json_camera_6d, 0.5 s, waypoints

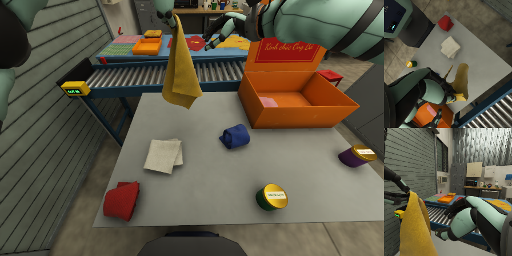R 44 -246 366, -77 31 55, -5 -90 43, 34, tips 13 16 105, 18 63 105, 4 63 105. L -57 -271 324, 5 -18 98, -13 -98 -17, 0, tips 11 -32 105, 18 -39 104, 3 -40 106. Base. Head 0 36. Camera 473, 0 -64 -77
{"right": {"position": [0.044, -0.246, 0.366], "rotation": [-0.633, -0.308, -0.710, -0.050, -0.899, 0.434], "gripper": 0.034, "thumb": [0.013, 0.016, 0.105], "index": [0.018, 0.063, 0.105], "middle": [0.004, 0.063, 0.105]}, "left": {"position": [-0.057, -0.271, 0.324], "rotation": [-0.990, 0.120, 0.071, -0.131, -0.976, -0.172], "gripper": 0.000, "thumb": [0.011, -0.032, 0.105], "index": [0.018, -0.039, 0.104], "middle": [0.003, -0.040, 0.106]}, "base": [0.000, 0.000, 0.000], "head": [0.001, 0.621]}

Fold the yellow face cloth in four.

{"right": {"position": [0.047, -0.238, 0.364], "rotation": [-0.687, -0.233, -0.688, -0.103, -0.906, 0.410], "gripper": 0.034, "thumb": [0.013, 0.016, 0.105], "index": [0.018, 0.063, 0.105], "middle": [0.004, 0.063, 0.105]}, "left": {"position": [-0.058, -0.270, 0.324], "rotation": [-0.988, 0.151, 0.044, -0.157, -0.972, -0.174], "gripper": 0.000, "thumb": [0.019, -0.073, 0.079], "index": [0.014, -0.014, 0.088], "middle": [0.005, -0.024, 0.096]}, "base": [0.000, 0.000, 0.000], "head": [0.001, 0.621]}
